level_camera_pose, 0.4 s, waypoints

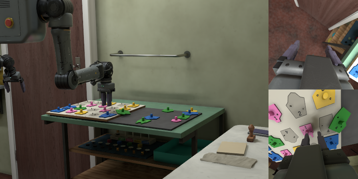R -172 434 2217, -1 100 1, 78 1 -63, 30. L -757 372 2448, 6 91 42, 99 0 -14, 94. Base. Camera 503, 0 16 99, 100 3 0
R457609804499600501578501437030 L311593862506591542599500486094 B500500500

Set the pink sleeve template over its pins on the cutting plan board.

R490609784500600500553500415030
